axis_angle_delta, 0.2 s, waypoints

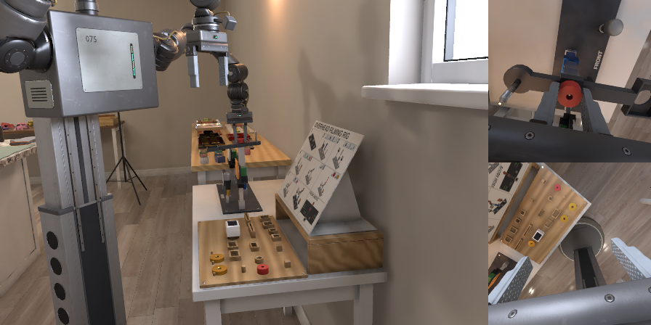R 456 28 508, 0 0 -100, 0 -100 0, 110. L 115 676 253, 0 2 -100, -80 -61 -1, 30. Base. Camera 1091 -810 512, -53 82 -20, 84 54 -4

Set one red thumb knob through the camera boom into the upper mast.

right position: 0.0 0.0 0.0
left position: -0.1 0.1 0.0; rotation: 0.00 0.00 1.00 4.5; gripper: 4.0
base: 0.0 0.0 0.0
